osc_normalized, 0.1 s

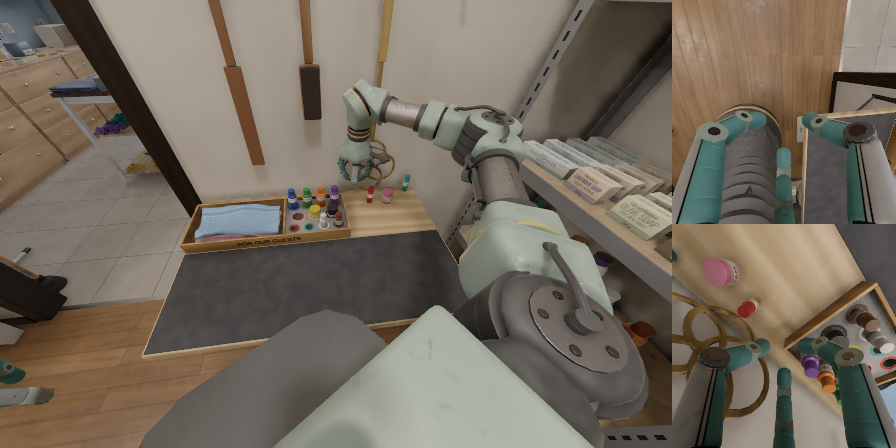R 550 -448 127, 10 -6 -99, 20 98 -4, 37, tips 0 -27 147, 23 13 147, -23 13 147. L 390 301 145, 18 1 -98, 98 1 18, 48, tips 0 32 147, 27 -16 147, -28 -16 147. Base. Head -36 46. Camera 91 -47 545, 56 -41 -72, -58 -81 0

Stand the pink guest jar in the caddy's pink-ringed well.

[-0.034, -0.084, 0.001, -0.014, -0.013, 0.049, 0.44, 0.000, 0.000, 0.000, 0.000, 0.000, 0.000, -0.010, 0.006, 0.000, 0.000, 0.000, 0.000, 0.000, 0.000, 0.000, 0.32, 0.000, 0.000, 0.000, 0.000, 0.000, 0.000, 0.000, 0.000, 0.000, 0.000, 0.000, 0.000, 0.000, 0.000]
